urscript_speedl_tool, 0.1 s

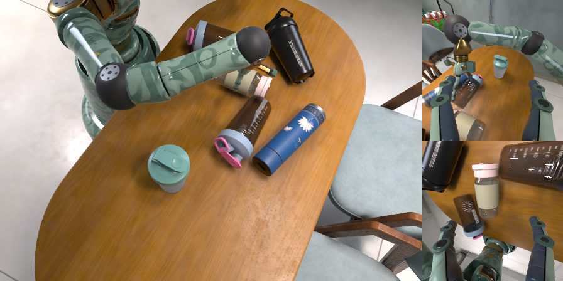R 103 605 454, 6 92 39, -37 38 -85, 83, tips 0 -50 96, 0 49 97. L 20 449 542, -8 37 -93, -100 1 9, 83, tips 0 50 96, 0 -49 97. Camera 794, 4 91 41, 100 -4 0

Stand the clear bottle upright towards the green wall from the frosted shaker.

speedl(in_tool([0.017, -0.101, 0.097, -0.35, -0.26, 0.11]), a=5) # right
rq_move(0) # right
set_thumb([0.000, 0.000, 0.000]) # right
set_index([0.000, 0.000, 0.000]) # right
speedl(in_tool([0.000, 0.000, 0.000, 0.00, 0.00, 0.00]), a=5) # left
rq_move(0) # left
set_thumb([0.000, 0.000, 0.000]) # left
set_index([0.000, 0.000, 0.000]) # left
